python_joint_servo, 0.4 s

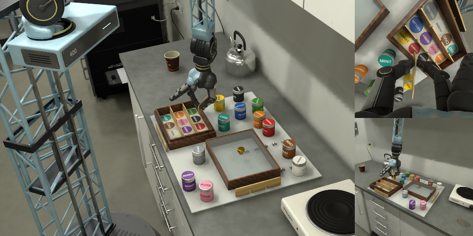R joints -34 68 11 112 -48 9 -90, 408 373 130, -11 0 -99, -99 6 11, 0, tips 0 -9 175, 30 122 159, 0 13 177, -30 123 159. Torso joints 917. Base. Camera 1079 -1110 1204, -39 72 -57, 91 41 -10
arm.servo_j([-0.599, 1.181, 0.195, 1.951, -0.829, 0.150, -1.568])
arm.gripper.move(0.000)
arm.move_thumb(0.000, -0.009, 0.175)
arm.move_index(0.030, 0.122, 0.159)
arm.move_middle(0.000, 0.013, 0.177)
arm.move_ring(-0.030, 0.123, 0.159)
torso.move(0.917)
base.move(0.000, 0.000, 0.000)

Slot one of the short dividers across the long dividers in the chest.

arm.servo_j([-0.775, 1.161, 0.073, 2.072, -0.661, -0.051, -1.327])
arm.move_thumb(0.000, 0.004, 0.169)
arm.move_index(0.030, 0.126, 0.156)
arm.move_middle(0.000, -0.003, 0.170)
arm.move_ring(-0.030, 0.125, 0.156)
